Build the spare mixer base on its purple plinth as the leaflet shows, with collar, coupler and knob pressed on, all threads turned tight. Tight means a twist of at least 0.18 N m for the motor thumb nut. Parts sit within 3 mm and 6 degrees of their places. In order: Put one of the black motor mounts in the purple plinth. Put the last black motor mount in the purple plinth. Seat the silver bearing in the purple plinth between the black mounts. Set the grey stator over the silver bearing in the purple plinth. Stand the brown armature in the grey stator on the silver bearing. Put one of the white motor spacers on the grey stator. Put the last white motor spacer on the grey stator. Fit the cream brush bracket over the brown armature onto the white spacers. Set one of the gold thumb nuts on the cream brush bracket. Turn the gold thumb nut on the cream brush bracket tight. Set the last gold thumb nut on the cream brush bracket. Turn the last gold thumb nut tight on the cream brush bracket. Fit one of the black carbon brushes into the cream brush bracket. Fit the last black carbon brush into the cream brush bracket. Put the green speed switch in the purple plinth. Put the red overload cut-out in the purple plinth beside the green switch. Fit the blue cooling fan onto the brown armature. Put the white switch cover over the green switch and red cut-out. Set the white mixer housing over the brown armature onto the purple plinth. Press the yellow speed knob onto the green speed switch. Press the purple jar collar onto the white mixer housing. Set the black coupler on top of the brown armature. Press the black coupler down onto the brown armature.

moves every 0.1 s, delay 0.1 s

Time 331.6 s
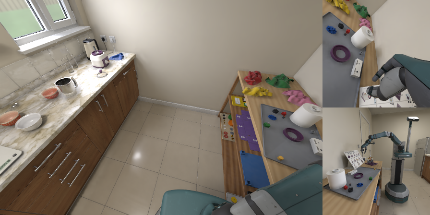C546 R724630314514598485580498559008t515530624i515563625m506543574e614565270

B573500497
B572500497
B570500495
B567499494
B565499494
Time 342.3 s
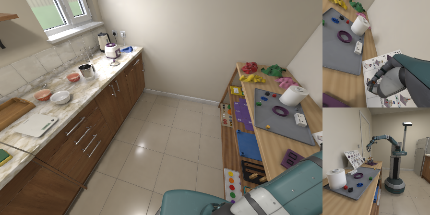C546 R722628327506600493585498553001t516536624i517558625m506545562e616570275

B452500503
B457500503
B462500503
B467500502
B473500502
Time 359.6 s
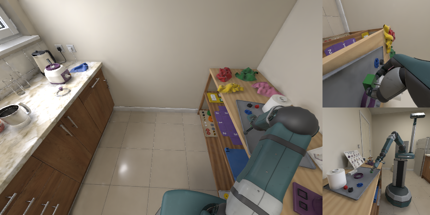C546 R668675373564577500502498600013t515527624i515566625m507544563e597569298

R508480449500507500500
R507480449499507500500
R507481449499507500500
R508481449500508500500
R508480448500508500500
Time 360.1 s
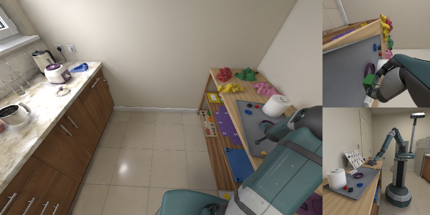C546 R671665346564576492514498599013t515527624i515566625m507545563e594554283

R507480449499508500500
R507481450499509501500
R508481451500509501500
R507483455500508500500
R506486463499507500500
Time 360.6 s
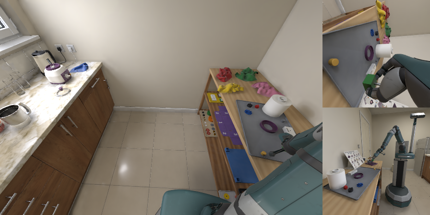C546 R673655322562577484528498596013t516527624i515566625m507545563e589544269

R505491475499505500500
R503496488
hold
hold
hold
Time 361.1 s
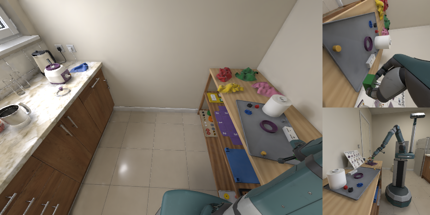C546 R675650308560577478536498593013t516527624i515566625m507545563e586541264

R502504489500502500500
R504509478500504500500
R506519470500506500500
R507528464500508500500
R507533462500508500500
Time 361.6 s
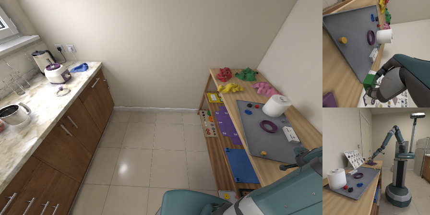C546 R676654300559577475541498591013t516527624i515566625m507545563e588542263

R507534462500508500500
R506531463500508500500t501525492
R506528467500507500500
R505522474500506500500
R503516480500504500500
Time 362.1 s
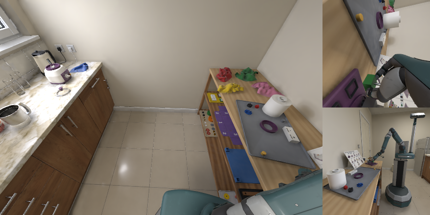C546 R679672281555577467554498584013t515527624i515566625m507545563e601550260

R502508488
R501502496
R500500499500500500500
hold
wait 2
R500506501501501501500
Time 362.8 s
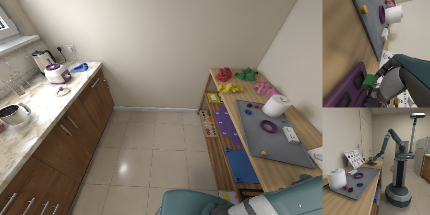C546 R680676275553577465557498582013t515527624i515566625m507545563e605552259

R500511501503502501500
R500508501
hold
R500500500500500500500
hold
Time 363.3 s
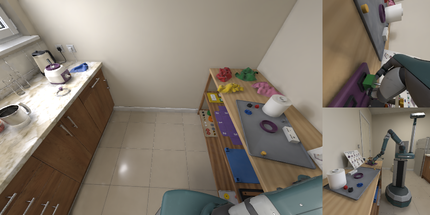C546 R680679276552578466559497581013t515527624i515566625m507545563e607554260

hold
hold
R499500500
R500501500
R500502500501501500500
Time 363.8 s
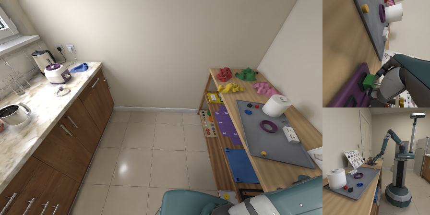C546 R680679276552578466559497581013t515527624i515566625m507545563e607554260

R500503500
R500503500500500500500
R500504500
R500504500
R500504500
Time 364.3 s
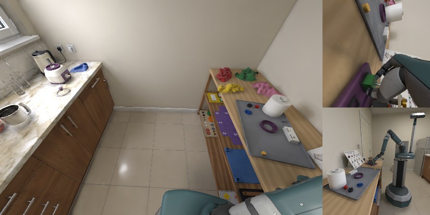C546 R680681276552579466559496581013t515527624i515566625m507545563e609556260

R500504500
hold
hold
hold
Rt501513497i502487497
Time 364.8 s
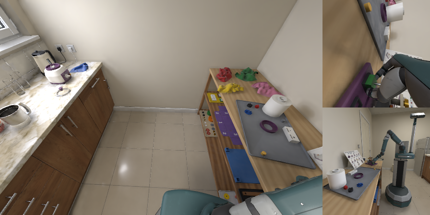C546 R680682276552579466559496581013t514527624i515566625m507545563e610557260

Rt499500500i500499500
Rt500498500i500502500
Rt500496500i500504500
Rt500495500i500505500m500499503
Rt501496500m500499507
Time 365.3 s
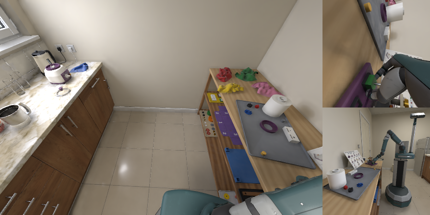C546 R680682276552579466559496581019t514524624i515570626m507545563e610557260

Rt501499500i500501500m500499508
Rm500500506
Rm499500505
Rm499500502
Rm500500502
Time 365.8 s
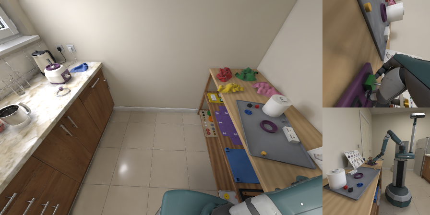C546 R680682276552579466559496581021t515522624i515572626m506543573e610557260

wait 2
R500488501
R501474503
R502465512500498500500
R505462522500496500500
R509469533500494500500
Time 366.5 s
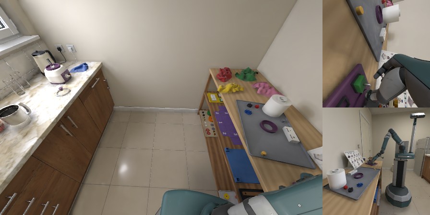C546 R681673278552579467558496581021t515522624i515572626m507543574e603551260

R511478541500493500500
R512483545500492500500
R512485547500492500500
R512486548500493500500
R511487548500493500500
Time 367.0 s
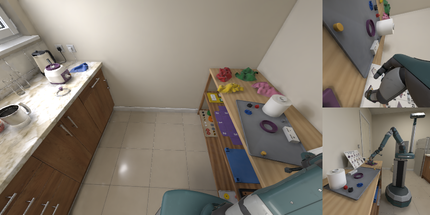C546 R686661297556578473548497588021t515522624i515572626m507543574e597548265

R511487546500493500500
R510488543501494499500
R508490537501495499500
R506492529500496500500
R503495516
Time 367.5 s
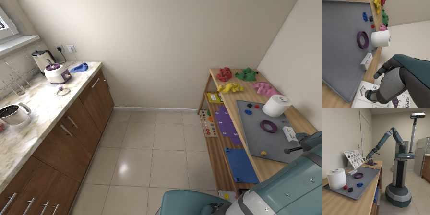C546 R694654322559578480536496593021t515522624i515572626m507543574e599552272

R500499506
hold
hold
hold
hold
B503500499
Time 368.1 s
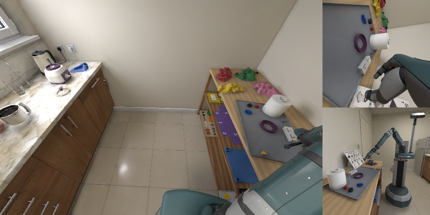C546 R694653327559578481535496594021t515522624i515572626m507543574e599552274

B513500498
B527500497
B540500496
B550500494
B557500493
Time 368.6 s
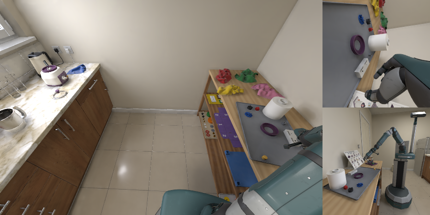C546 R694653327559578481535496594021t515522624i515572626m507543574e599552274

B561499493
B561499493
B556500495
B549500496
B539500495
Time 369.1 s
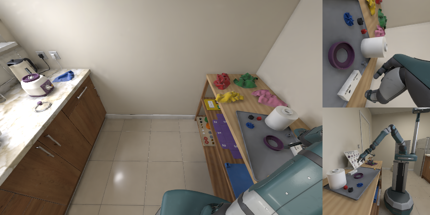C546 R694653326559578481535497594021t515522624i515572626m507543574e599552273

B526500496
B512500499
hold
hold
hold
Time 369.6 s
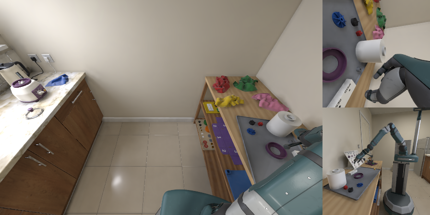C546 R694653326559578481535496594021t515522624i515572626m507543574e599552273

hold
hold
hold
R498504512500498500500
R497509526500496500500
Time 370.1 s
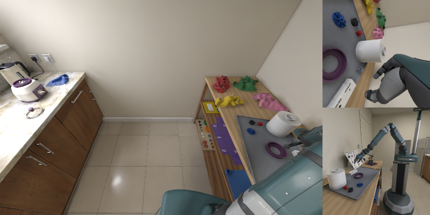C546 R694653327559578481535496594021t515522624i515572626m507543574e599552274

R496513537500494500500
R494515544500493500500
R493516547500493501500
R493516549500493501500
R493516549500493500500
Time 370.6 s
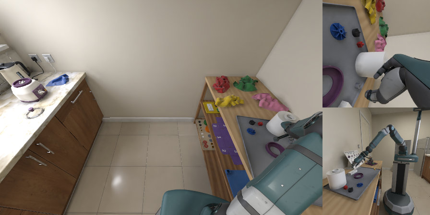C546 R692660346560579487525497597021t515522624i515572626m507543574e602561283

R493516549500493500500
R493516549500493500500
R493516548500494500500
R493516545500494500500
R493516540500495500500
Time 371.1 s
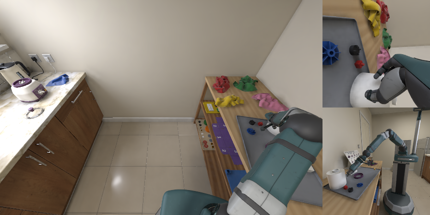C546 R690668372561579493513498599021t515522624i515572626m507543574e605575296

R494516530501496500500
R496515520
R498509511
hold
hold
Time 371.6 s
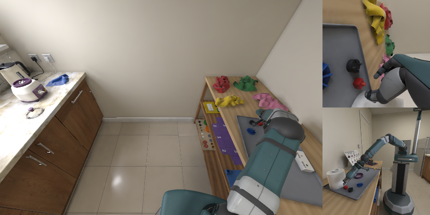C546 R688676386561579497507498600021t515522624i515572626m507543574e605588303

hold
hold
R504507501
R508514502
R509519502499501500500
R507519501
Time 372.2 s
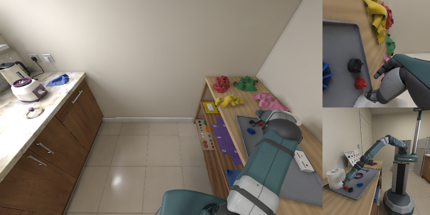C546 R689679387561579497508498600021t515522624i515572626m507543574e606591304

R504516500
R502512500
R500506501
R500502500
hold
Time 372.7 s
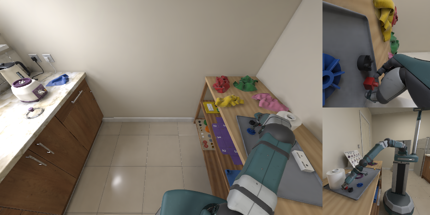C546 R691687387561579496508499600021t515522624i515572626m507543574e608599305

R500500500
Rt500505500i500494500
hold
Rt500505500i500493500
Rt500504500i501493500
Rt500504500i501493500
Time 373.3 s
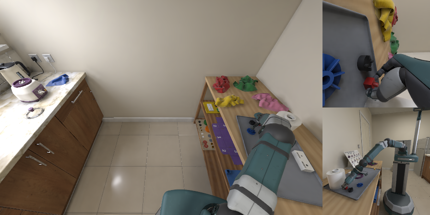C546 R692687387561579496508499600012t515527624i515565626m507543574e608599305

Rt500504500i501493500
Rt501505499i501494498
Rt501515495i502485494m500500498
Rt502524491i504477490m500500497
Rt502526490i504476489m500500497
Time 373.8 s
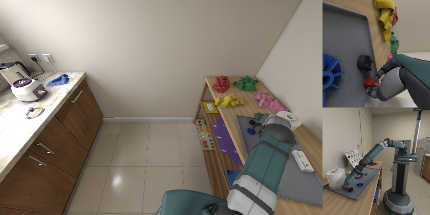C546 R692687387561579496508499600008t515529624i516561626m507543573e608599305

Ri505475489m500500497
Rt504525491m500500497
Rm500500497
Rm500500497
hold
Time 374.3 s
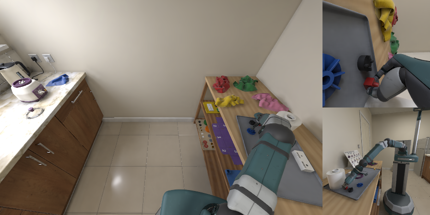C546 R692687387561579496508499600007t514529624i515560625m507544568e608599305

R499499498i505476490m500500497
R497494489500501500500
R495489477500502500500
R493484466500503500500m500501498
R492481459500504500500
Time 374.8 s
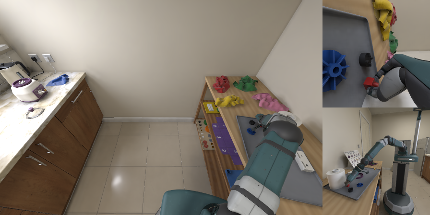C546 R690684381561579495510498599007t515529624i515560625m507544565e607592303

R492479455500504500500
R491479455499504501500
R492479454499504501500
R492479454500505500500
R492479453500505500500
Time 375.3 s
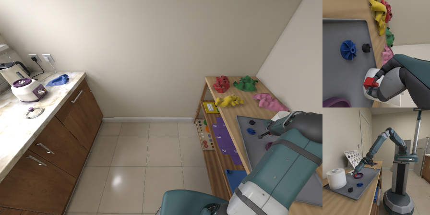C546 R684672357561579491517498598008t515529624i515560625m507545563e604570292

R492480454499505501500
R493480454499505501500
R493479454500506500500
R493479454500506500500
R492479454499506501500
